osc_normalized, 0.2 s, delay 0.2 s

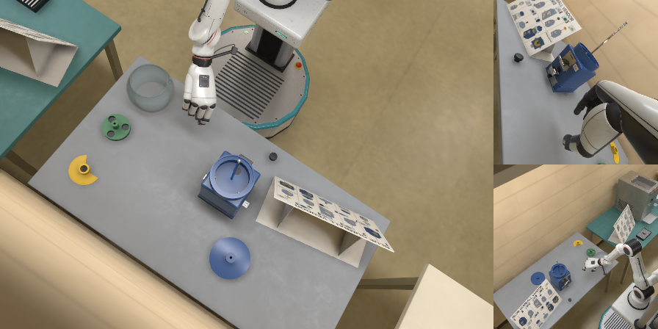R 585 18 870, 23 -5 -97, 75 65 15, 34, tips 21 28 177, 21 105 178, 8 62 105, -14 57 94, -30 56 84. Base. Camera 1108 319 2263, -31 -4 -95, -53 84 14

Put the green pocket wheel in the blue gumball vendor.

[-0.011, 0.004, 0.007, -0.002, -0.003, 0.000, 0.49, 0.000, 0.000, 0.000, 0.000, 0.000, 0.000, 0.000, 0.000, 0.000, 0.000, 0.000, 0.000, 0.000, 0.000, 0.000, 0.114, -0.040, 0.000]
